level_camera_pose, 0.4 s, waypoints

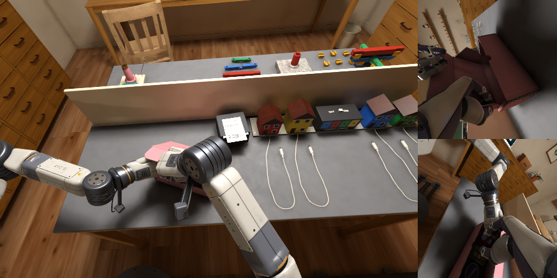R -115 518 215, 5 99 13, -95 0 33, 12, tips 15 34 124, 24 61 125, 6 61 125, -10 40 66, -21 39 59. L -203 597 331, 7 49 87, -100 1 8, 0, tips 13 -37 123, 23 -48 123, 6 -51 124, -11 -43 56, -22 -41 51. Base. Camera 696, -5 83 55, 100 5 0
R471629304505599513405500533012t500500500i500500500m500500500r500500500l500500500 L449649333507549587400501508000t500500500i500500500m500500500r500500500l500500500 B500500500

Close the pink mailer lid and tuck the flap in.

R472632306505599513405500533012l501499501 L449650333506550586400500507000t508478491i496516491m500502499l501501501
